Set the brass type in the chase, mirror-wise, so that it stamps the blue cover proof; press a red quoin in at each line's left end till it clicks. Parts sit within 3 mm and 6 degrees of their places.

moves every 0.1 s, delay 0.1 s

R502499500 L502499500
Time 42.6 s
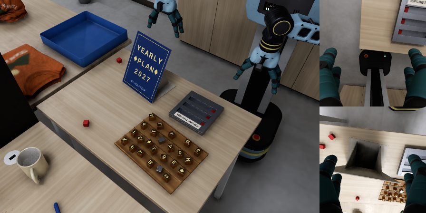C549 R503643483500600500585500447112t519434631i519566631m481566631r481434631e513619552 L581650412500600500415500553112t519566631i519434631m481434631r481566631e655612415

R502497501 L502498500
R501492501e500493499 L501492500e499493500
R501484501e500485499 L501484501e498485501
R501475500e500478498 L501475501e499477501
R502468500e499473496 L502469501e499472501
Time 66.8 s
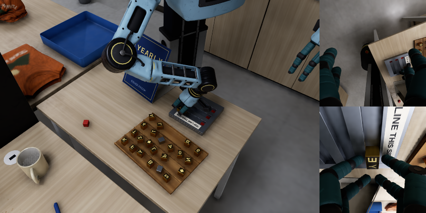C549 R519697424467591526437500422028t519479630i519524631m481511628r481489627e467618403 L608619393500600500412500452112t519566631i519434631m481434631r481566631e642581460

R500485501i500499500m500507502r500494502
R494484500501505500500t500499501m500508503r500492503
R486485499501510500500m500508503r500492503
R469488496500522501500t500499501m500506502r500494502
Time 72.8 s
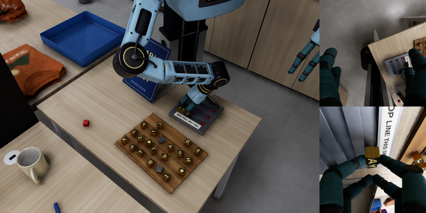C549 R523695422458589516438484423016t519484630i519516631m481506627r481494627e476621401 L608619393500600500412500452112t519566631i519434631m481434631r481566631e642581460

R501504502502500498500
R500502501505500495500
R498502499507500493500
R497503498509500492500
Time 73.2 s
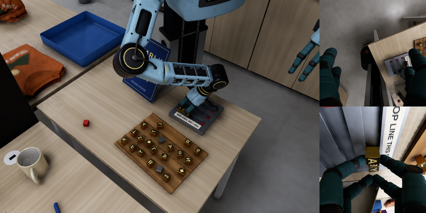C549 R523697422460590519438489422016t519484630i519516631m481506627r481494627e474620402 L608619393500600500412500452112t519566631i519434631m481434631r481566631e642581460

R496504499508500493500
R496504500
R497502501
R498501502501500499500
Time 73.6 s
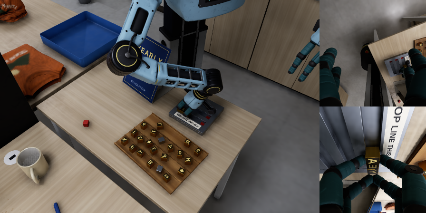C549 R522698421467591526437499422016t519484630i519516631m481506627r481494627e470619402 L608619393500600500412500452112t519566631i519434631m481434631r481566631e642581460

hold
hold
hold
R500499501500500500500
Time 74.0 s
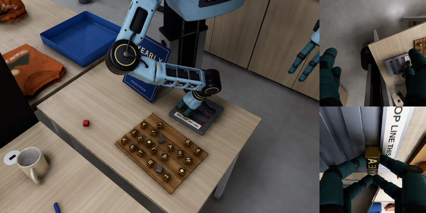C549 R522698422468591526438500422016t519484631i519516631m481506627r481494627e470619402 L608619393500600500412500452112t519566631i519434631m481434631r481566631e642581460

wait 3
R500500501t500508497i500487495m500495498r500505498
Rt500501500i500498500m500499500r500501500
R499501502t500498500i500502500m500502500r500498500
Rt500497500i500504500m500504500r500496500
Rt500496500i500505500m500504500r500496500
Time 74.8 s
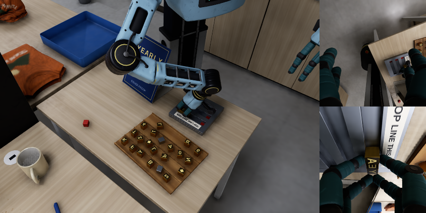C549 R522698422468591526437500422019t519482631i519517631m481507628r481493627e470619402 L608619393500600500412500452112t519566631i519434631m481434631r481566631e642581460

Rt500497500
Rt500497500i500504500m500502500r500498500
Ri500504501
R500500501t500498500i500504501
Ri500504501
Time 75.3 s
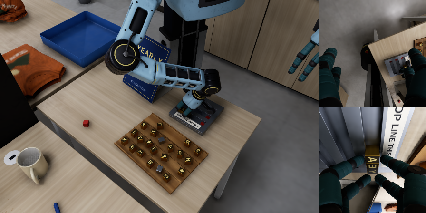C549 R522698422468591526437500422026t519478631i519520630m481511627r481489627e469619402 L608619393500600500412500452112t519566631i519434631m481434631r481566631e642581460

Ri500505501
Rt500502500
R500498501
R500496501
R500492501
R500487501t500499500i500499500m500506502r500494502
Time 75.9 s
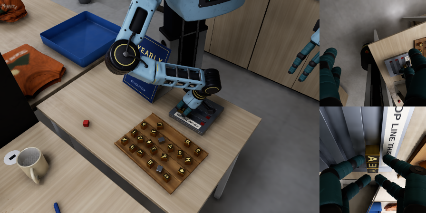C549 R522697422467591526437500422028t519479631i519524631m481511627r481489627e469618402 L608619393500600500412500452112t519566631i519434631m481434631r481566631e642581460

R500484499500502500500i500498500m500508503r500492503
R500484495500507500500m500509503r500491503
R501486487501517501500r500493502
R501490476501531501500i500499500m500504501
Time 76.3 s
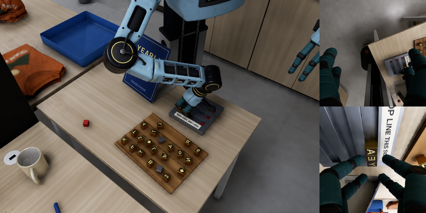C549 R522692420469591529432500427028t519478631i519523631m481519630r481481630e467616402 L608619393500600500412500452112t519566631i519434631m481434631r481566631e642581460

R502493466500543501500m500503501
R503496459500551500500
R503498456500554500500
R504499454500556500500
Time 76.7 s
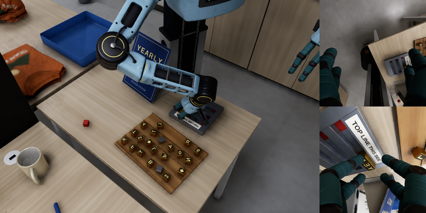C549 R523691408487590541404500471027t519478631i519522631m481522631r481479631e461612403 L608619393500600500412500452112t519566631i519434631m481434631r481566631e642581460

R504500452500556500500
R503502452499555500500
R503505457499550500500
R502509466499539500500
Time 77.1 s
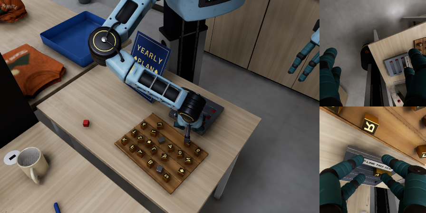C549 R525691393513590541405500532027t519478631i519522631m481522631r481479631e457610405 L608619393500600500412500452112t519566631i519434631m481434631r481566631e642581460

R501510478499526500500
R501508489499514500500
hold
hold
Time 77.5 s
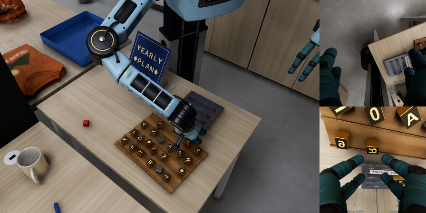C549 R526694387522590537415500552027t519478631i519522631m481522631r481479631e457611406 L608619393500600500412500452112t519566631i519434631m481434631r481566631e642581460

hold
hold
R500506501500504500500
R499512501500506500500
R499515502500506500500
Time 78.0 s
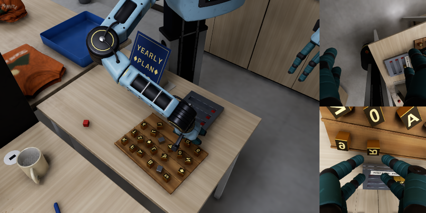C549 R526695386523591536416500554027t519478631i519522631m481522631r481479631e457611406 L608619393500600500412500452112t519566631i519434631m481434631r481566631e642581460

R500513502t500504501i500495500m500495500r500504501
hold
R500504502t500504500i500495500m500495500
R500501501t500505500i500495500m500495500r500505500
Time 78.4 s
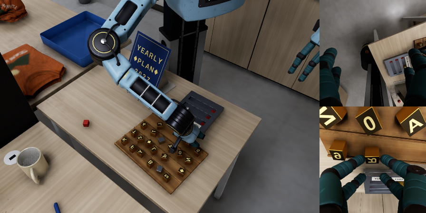C549 R526699387524590535418500558021t519481632i519518631m481518631r481481631e457613406 L608619393500600500412500452112t519566631i519434631m481434631r481566631e642581460

Rt500505498i500494498m500494498r500506498
Rt500510496i500486494m500486494r500514494
R501498501t500515493i500478489m500480490r500520490
R501492501t500514494i500479490m500484492r500516492
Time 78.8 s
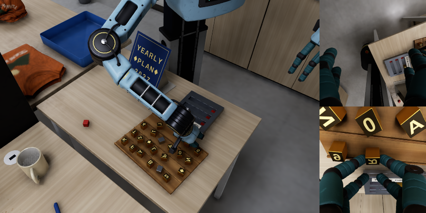C549 R525700387524591535418500558017t519484631i519517631m481509628r481490629e457613407 L608619393500600500412500452112t519566631i519434631m481434631r481566631e642581460

R501484502t500515495i500477490m500488495r500512495
R501478505500496500500t500514495r500511495
R501477510500489501500m500489495
R502480519501477502500
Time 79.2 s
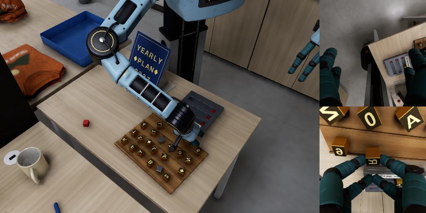C549 R526695387524591535417500556016t519484631i519517631m481505627r481494627e456610407 L608619393500600500412500452112t519566631i519434631m481434631r481566631e642581460

R503485527501466503500t500513495i500479491m500491495r500510495
R504491533502458504500i500480491r500509495
R504496536501454505500t500512496i500480492m500492496r500508496e525508487
R504498537501452506500i500481492m500493496
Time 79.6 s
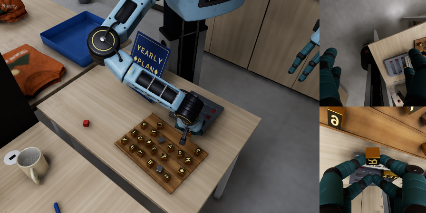C549 R526691396506591542403497522016t519484631i519517631m481505627r481494627e460612404 L608619393500600500412500452112t519566631i519434631m481434631r481566631e642581460

R504499537500451506500
R504499537499451505500r500507496
R504499537498452505500
R504500536498453505500t500511496i500482493m500494497r500506497
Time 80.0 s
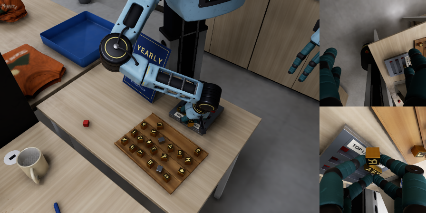C549 R527690407479590537406491468016t519484631i519517631m481506627r481494627e469615401 L608619393500600500412500452112t519566631i519434631m481434631r481566631e642581460

R504501533498455504500
R503502526498464503500
R503503519498474502500
R502502511499485501500
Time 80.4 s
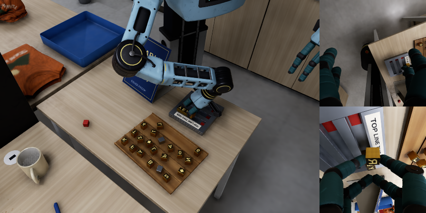C549 R527691417461590520431486429016t519484631i519517631m481506627r481494627e477618399 L608619393500600500412500452112t519566631i519434631m481434631r481566631e642581460

hold
R500500503
hold
hold
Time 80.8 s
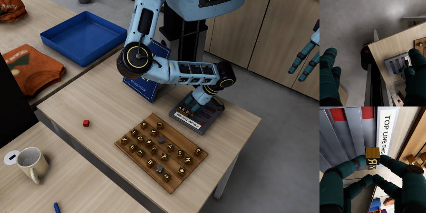C549 R528692418458590516438485423016t519484631i519517631m481506627r481494627e479619399 L608619393500600500412500452112t519566631i519434631m481434631r481566631e642581460

R499505502
R498511503
R498514503
R499512502
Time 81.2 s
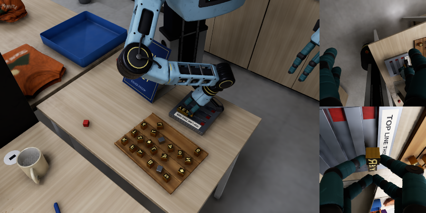C549 R527694419458589516438485423016t519484631i519517631m481506627r481494627e479620400 L608619393500600500412500452112t519566631i519434631m481434631r481566631e642581460

R500507502
R501503502501500498500
R500502501504500496500
R498502499508500493500
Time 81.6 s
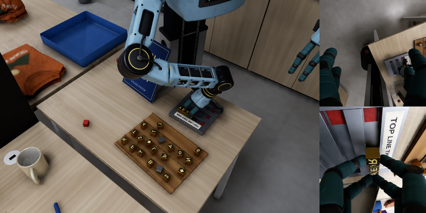C549 R527697419460590517438487423016t519484631i519517631m481506627r481494627e478621400 L608619393500600500412500452112t519566631i519434631m481434631r481566631e642581460

R497504498509500492500
R496505499508500493500
R496504500
R497501502503500498500
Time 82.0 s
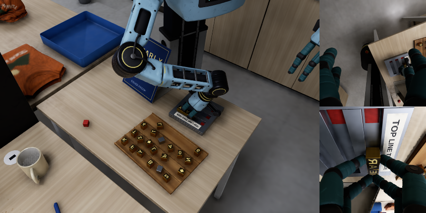C549 R526698419467591525437499422016t519484631i519517631m481506627r481494627e474619401 L608619393500600500412500452112t519566631i519434631m481434631r481566631e642581460

hold
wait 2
R500499501500500500500
hold
hold
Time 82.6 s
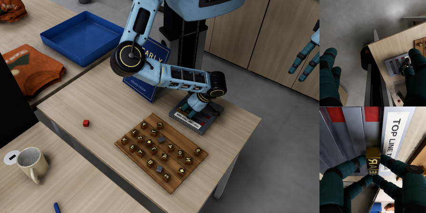C549 R526698419467591526437500422016t519484631i519517631m481506627r481494627e473619401 L608619393500600500412500452112t519566631i519434631m481434631r481566631e642581460

hold
R500500501t500508497i500484494m500495498r500505498
R499500501t500503499i500493498m500498499r500502499
R499501502t500499500i500501500m500501500r500499500
Rt500498500i500503500m500503500r500497500
Rt500496500i500505500m500505500r500495500
Rt500495500i500506500m500510502r500491502
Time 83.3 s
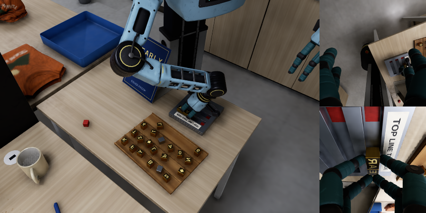C549 R526698419467591526437500422020t519482631i519518631m481508627r481492628e473619401 L608619393500600500412500452112t519566631i519434631m481434631r481566631e642581460

Rt500494500i500507500m500511502r500490502
Rt500495501m500510503r500491503
Rt500496500i500505500m500507502r500493502
Ri500504501
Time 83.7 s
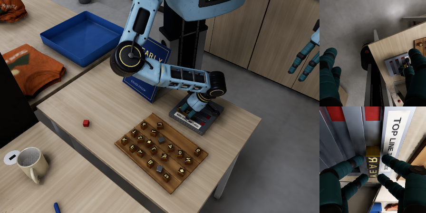C549 R526698419467591526437500422030t519478631i519524630m481518630r481482630e473619401 L608619393500600500412500452112t519566631i519434631m481434631r481566631e642581460

R500500501t500497500r500497501
Rt500499500r500499500
Rt500504499i500495499m500494499r500506499
R499497501t500510498i500487497m500487496r500513496
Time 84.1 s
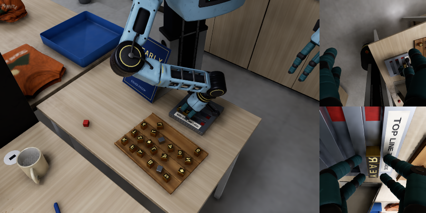C549 R526698419467591526437500422033t519476631i519525631m481520631r481480631e473619401 L608619393500600500412500452112t519566631i519434631m481434631r481566631e642581460

R499494501t500514496i500479493m500480492r500520492
R500489501t500499501i500500501m500505501r500495501
R500485501t500495502i500506502
R496483499500504500500t500494503i500507503
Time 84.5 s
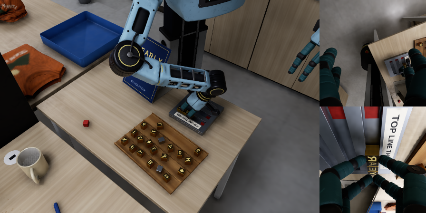C549 R526695419467591526437500422023t519480630i519519630m481514629r481486629e472618401 L608619393500600500412500452112t519566631i519434631m481434631r481566631e642581460

R490485497500508500500t500497501i500504501
R478488493500518500500t500499500
R465492490500527501500t500501499
R455494486500535501500
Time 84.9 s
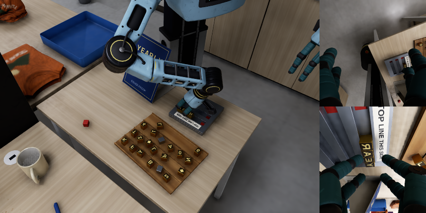C549 R518691417474591533422500437029t519477631i519523631m481521631r481479631e464613402 L608619393500600500412500452112t519566631i519434631m481434631r481566631e642581460

R450497484500539501500i500499500
R449500483500541500500
R451503483500540500500
R459507486500533500500
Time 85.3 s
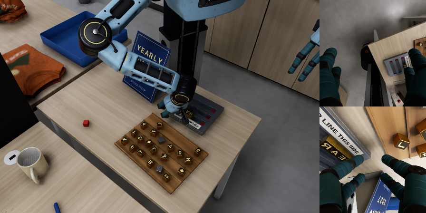C549 R504691412489591541404500473028t519478631i519522631m481521631r481478631e448603411 L608619393500600500412500452112t519566631i519434631m481434631r481566631e642581460

R470510490500525500500
R482509494
R492506497500507501500
hold
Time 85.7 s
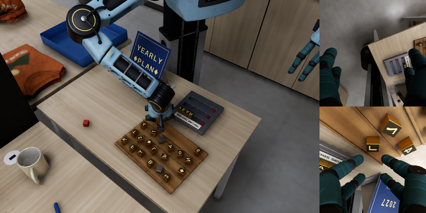C549 R496694409498591542400500495027t519478631i519522631m481521631r481478631e443599414 L608619393500600500412500452112t519566631i519434631m481434631r481566631e642581460

R500500501
hold
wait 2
R502506500
R503512498500499499500
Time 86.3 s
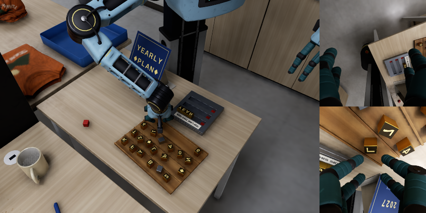C549 R496694409497591542400500495027t519478631i519522631m481521631r481478631e443599414 L608619393500600500412500452112t519566631i519434631m481434631r481566631e642581460

R502515498
R501513499t500504500i500495500m500496500r500504500
R500509501
Rt500504500i500495500m500496500r500504500
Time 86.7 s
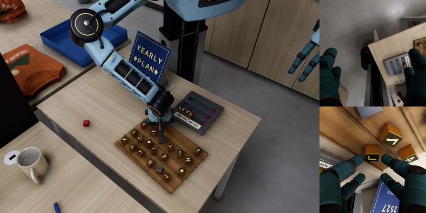C549 R497699408498590543400500494024t519480631i519520631m481520631r481480631e445602413 L608619393500600500412500452112t519566631i519434631m481434631r481566631e642581460

Rt500504500i500495500m500496500r500504500
Rt500499500i500499500m500496500r500504500
Rt500505499i500491497m500493498r500507498
Rt500510496i500483493m500486494r500514494
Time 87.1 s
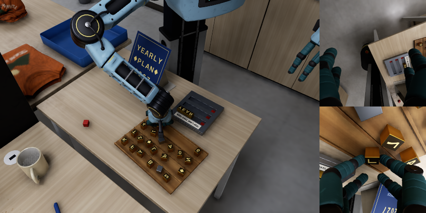C549 R497700408498590543400500494019t519481631i519517631m481515631r481485631e445602413 L608619393500600500412500452112t519566631i519434631m481434631r481566631e642581460

Rt500515494i500477490m500481491r500519491
R501498501i500478490
R501491501t500515494i500477489r500511494
R501484501499499500500r500511495
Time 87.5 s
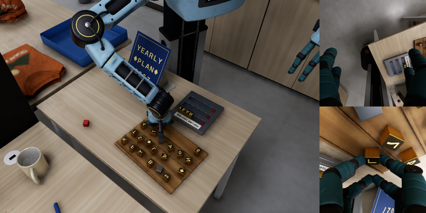C549 R497699408498590543400500494016t519483630i519516631m481506627r481494627e445602413 L608619393500600500412500452112t519566631i519434631m481434631r481566631e642581460

R506478502499496501500
R514477505499491502500
R529481508499481504500
R543486511499471506500
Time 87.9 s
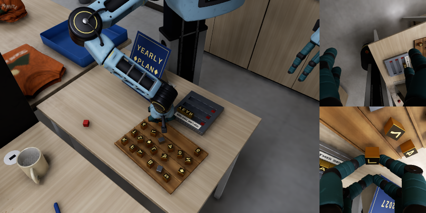C549 R501692409492591541401499485016t519483630i519516631m481506627r481494627e446601412 L608619393500600500412500452112t519566631i519434631m481434631r481566631e642581460

R554492514498464507500e552535468
R559495515497460507500
R560498515496459507500
R557500515495461506500
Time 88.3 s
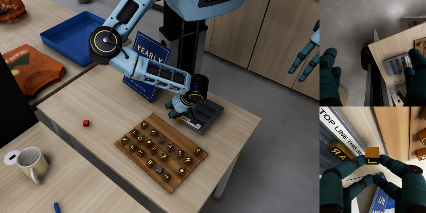C549 R518691413470590531417490445016t519483630i519516631m481506627r481494627e464613402 L608619393500600500412500452112t519566631i519434631m481434631r481566631e642581460

R546502512496469504500
R533502509496478503500
R518502506498488501500
R508501503
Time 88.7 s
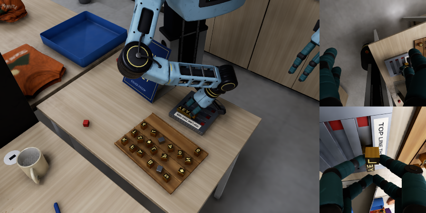C549 R530691416458589516437484424016t519483630i519516631m481506627r481494627e481619399 L608619393500600500412500452112t519566631i519434631m481434631r481566631e642581460

hold
hold
hold
R499505502
R498510503
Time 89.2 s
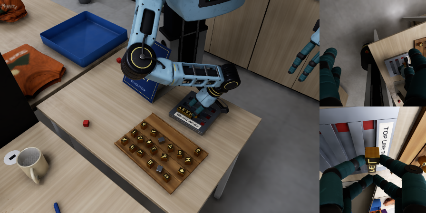C549 R531692416458590516438485423016t519483630i519516631m481506627r481494627e481619399 L608619393500600500412500452112t519566631i519434631m481434631r481566631e642581460

R498513503
R499511502
R500507502
R501504502501499498500
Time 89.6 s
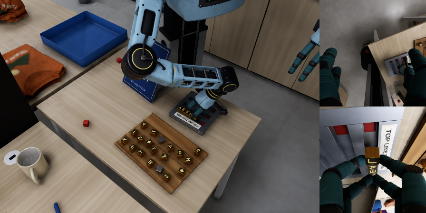C549 R530696416458590516438485423016t519483630i519516631m481506627r481494627e482621399 L608619393500600500412500452112t519566631i519434631m481434631r481566631e642581460

R500502501505499496500
R498502499508500493500
R497505499509500492500
R496506499508500493500
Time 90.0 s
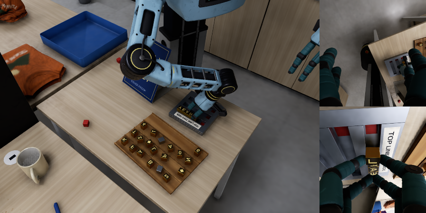C549 R530697416463590521438492422016t519484630i519516631m481506627r481494627e479620400 L608619393500600500412500452112t519566631i519434631m481434631r481566631e642581460

R497504500505500495500
R497502502
R498500502501500499500
hold
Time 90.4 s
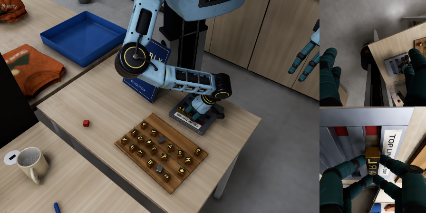C549 R529698416467591526437500422016t519484630i519516631m481506627r481494627e476620400 L608619393500600500412500452112t519566631i519434631m481434631r481566631e642581460

hold
hold
Rt500507498i500487496m500495498r500505498
Rt500501500i500501500m500501500r500501500
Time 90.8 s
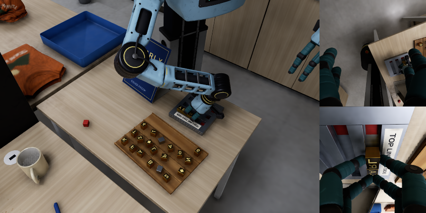C549 R529698416467591526437500422016t519484630i519516631m481506627r481494627e476620400 L608619393500600500412500452112t519566631i519434631m481434631r481566631e642581460

Rt500498500i500502500m500502500r500498500
Rt500496500i500504500m500504500r500496500
Ri500504500r500496500
hold
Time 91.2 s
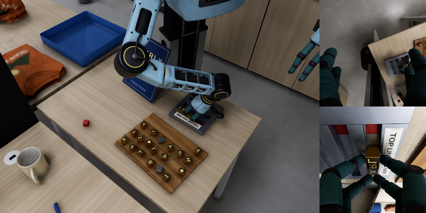C549 R529698416467591526437500422021t519480631i519518631m481509627r481492628e476620400 L608619393500600500412500452112t519566631i519434631m481434631r481566631e642581460

Rt500501499i500504500
hold
Rt500501500i500504501
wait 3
R500498501
R500495501
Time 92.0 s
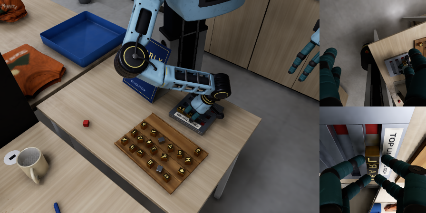C549 R529698416467591526437500422026t519480630i519522631m481510627r481490628e476620400 L608619393500600500412500452112t519566631i519434631m481434631r481566631e642581460

R500491501
R500486501t500499500i500499500m500506502r500493502
R497484499500503500500i500499500m500509503r500491503
R492484495500507500500t500498501m500509503r500490503
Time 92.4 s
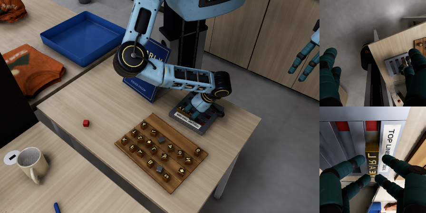C549 R529694416468591526437500422026t519480630i519522631m481514629r481486629e475618400 L608619393500600500412500452112t519566631i519434631m481434631r481566631e642581460

R481487486500517500500m500507503
R468490476500528500500r500496501
R457493467501538501500m500503501
R450496461501544501500r500498500
